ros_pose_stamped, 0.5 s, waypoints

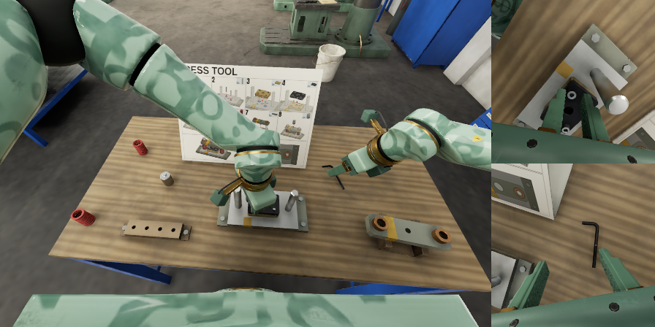R 436 -269 103, 32 18 -93, 45 -89 -3, 70. L 338 -18 85, 1 1 -100, 92 39 1, 22. Base. Head 0 54. Camera 124 0 550, 59 0 -81, 0 -100 0
right_pose: {position: {x: 0.4359, y: -0.2695, z: 0.1026}, orientation: {x: -0.957, y: -0.222, z: -0.178, w: 0.055}}
right_gripper: {position: 0.0700}
left_pose: {position: {x: 0.3376, y: -0.0177, z: 0.0850}, orientation: {x: 0.551, y: 0.834, z: 0.006, w: 0.000}}
left_gripper: {position: 0.0219}
base: {forward: 0.0000, left: 0.0000, turn_left: 0.000}
head: {pan: 0.001, tilt: 0.942}

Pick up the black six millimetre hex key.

right_pose: {position: {x: 0.4497, y: -0.2996, z: 0.0673}, orientation: {x: -0.988, y: -0.082, z: -0.130, w: 0.004}}
right_gripper: {position: 0.0236}
left_pose: {position: {x: 0.3437, y: -0.0022, z: 0.1750}, orientation: {x: 0.235, y: 0.971, z: -0.025, w: 0.042}}
base: {forward: 0.0000, left: -0.0001, turn_left: 0.000}
